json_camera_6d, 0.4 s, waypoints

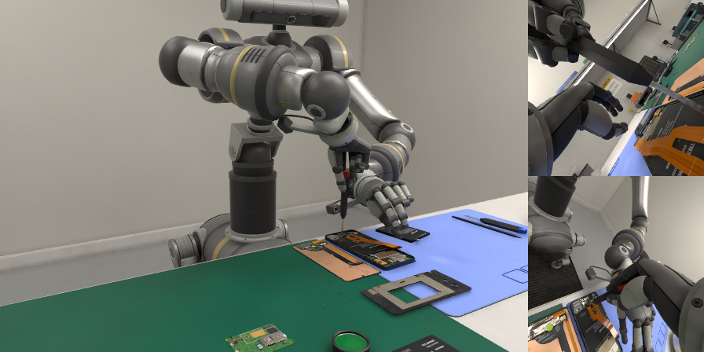R 148 18 759, 9 95 28, 50 -29 82, 1, tips 12 32 104, 20 46 106, 4 46 105, -8 36 47, -19 35 43. L 226 87 695, 30 73 -62, 15 60 78, 19, tips 13 -24 104, 20 -55 105, 6 -55 105, -8 -34 56, -18 -32 50. Camera 298, 0 -97 -23
{"right": {"position": [0.148, 0.018, 0.759], "rotation": [-0.863, -0.063, 0.501, 0.496, -0.292, 0.818], "gripper": 0.001, "thumb": [0.012, 0.032, 0.104], "index": [0.020, 0.046, 0.106], "middle": [0.004, 0.046, 0.105], "ring": [-0.008, 0.036, 0.047], "little": [-0.019, 0.035, 0.043]}, "left": {"position": [0.226, 0.087, 0.695], "rotation": [-0.942, 0.327, -0.078, 0.145, 0.604, 0.783], "gripper": 0.019, "thumb": [0.013, -0.024, 0.104], "index": [0.020, -0.055, 0.105], "middle": [0.006, -0.055, 0.105], "ring": [-0.008, -0.034, 0.056], "little": [-0.018, -0.032, 0.050]}}

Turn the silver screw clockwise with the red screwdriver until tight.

{"right": {"position": [0.146, 0.021, 0.760], "rotation": [-0.409, -0.158, 0.899, 0.904, -0.204, 0.376], "gripper": 0.000, "thumb": [0.014, 0.042, 0.100], "index": [0.019, 0.039, 0.103], "middle": [0.004, 0.041, 0.103], "ring": [-0.008, 0.037, 0.047], "little": [-0.018, 0.035, 0.043]}, "left": {"position": [0.226, 0.087, 0.695], "rotation": [-0.941, 0.329, -0.078, 0.146, 0.604, 0.784], "gripper": 0.019, "thumb": [0.013, -0.023, 0.104], "index": [0.021, -0.055, 0.105], "middle": [0.006, -0.055, 0.105], "ring": [-0.008, -0.034, 0.055], "little": [-0.018, -0.032, 0.050]}}
